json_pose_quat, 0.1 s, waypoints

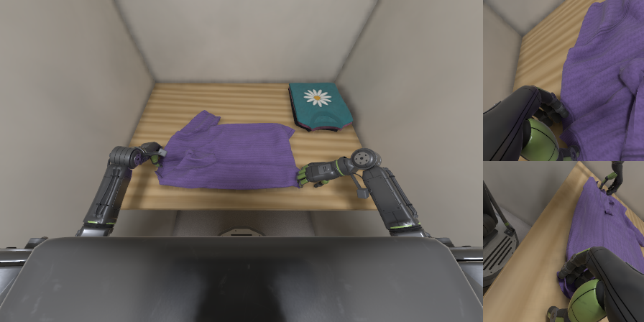R 334 -278 24, 0 0 -100, 9 100 0, 43, tips 15 18 124, 21 76 125, 4 76 125, -13 77 121, -28 78 109. L 459 366 19, 1 0 -100, -99 -17 -1, 43, tips 15 -18 124, 21 -76 125, 4 -76 125, -13 -76 122, -28 -79 109. Base. Head 0 60. Camera 88 0 647, 50 0 -87, 0 -100 0
{"right": {"position": [0.334, -0.278, 0.024], "rotation": [0.001, 0.046, 0.999, -0.002], "gripper": 0.043, "thumb": [0.015, 0.018, 0.124], "index": [0.021, 0.076, 0.125], "middle": [0.004, 0.076, 0.125], "ring": [-0.013, 0.077, 0.121], "little": [-0.028, 0.078, 0.109]}, "left": {"position": [0.459, 0.366, 0.019], "rotation": [0.003, -0.764, 0.645, -0.002], "gripper": 0.043, "thumb": [0.015, -0.018, 0.124], "index": [0.021, -0.076, 0.125], "middle": [0.004, -0.076, 0.125], "ring": [-0.013, -0.076, 0.122], "little": [-0.028, -0.079, 0.109]}, "base": [0.000, 0.000, 0.000], "head": [-0.001, 1.046]}

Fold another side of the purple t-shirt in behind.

{"right": {"position": [0.334, -0.278, 0.034], "index": [0.021, 0.077, 0.125], "middle": [0.004, 0.075, 0.125]}, "left": {"position": [0.458, 0.366, 0.029], "thumb": [0.015, -0.017, 0.124], "ring": [-0.013, -0.077, 0.122]}, "head": [-0.003, 1.045]}
